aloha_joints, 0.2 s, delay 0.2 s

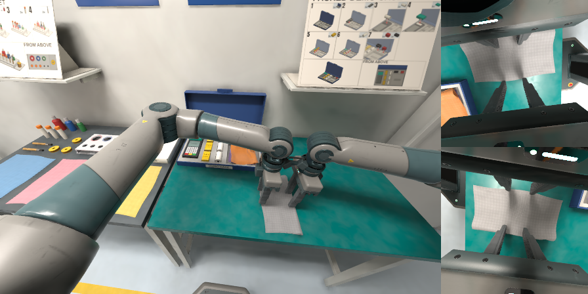R joints 84 51 -90 127 -96 86 165, 481 -229 29, 0 4 -100, 100 0 0, 46. L joints 89 2 -95 101 88 -86 10, 480 -118 36, 0 1 -100, -100 -1 0, 45. Torso joints 599. Base. Head 6 40. Camera 140 7 554, 76 8 -65, 11 -99 0
[1.558, 0.027, -1.659, 1.764, 1.537, -1.493, 0.176, 0.36, 1.463, 0.898, -1.572, 2.213, -1.672, 1.507, 2.886, 0.36, 0.599, 0.000, 0.000, 0.000, 0.106, 0.699]

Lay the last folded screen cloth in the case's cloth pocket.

[1.555, 0.024, -1.660, 1.761, 1.534, -1.491, 0.176, 0.36, 1.476, 0.906, -1.574, 2.218, -1.669, 1.536, 2.883, 0.36, 0.599, 0.000, 0.000, 0.000, 0.105, 0.697]
